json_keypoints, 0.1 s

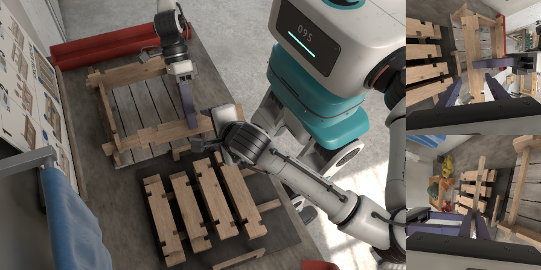R 433 -36 993, 13 68 -72, -14 -71 -69, 11. L 403 7 1012, -9 -68 -72, -10 -72 69, 71. Base. Camera 658 411 1709, -27 -47 -84, -87 49 1
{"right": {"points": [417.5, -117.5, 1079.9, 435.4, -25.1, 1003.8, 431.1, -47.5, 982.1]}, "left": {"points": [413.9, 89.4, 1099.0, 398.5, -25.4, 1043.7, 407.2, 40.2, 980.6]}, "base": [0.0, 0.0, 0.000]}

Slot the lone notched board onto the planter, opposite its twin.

{"right": {"points": [425.4, -118.9, 1088.8, 440.8, -37.3, 1001.6, 438.0, -53.0, 988.8]}, "left": {"points": [400.5, 99.5, 1099.2, 404.4, -9.3, 1032.8, 402.2, 57.8, 978.7]}, "base": [-0.2, 0.0, 0.000]}
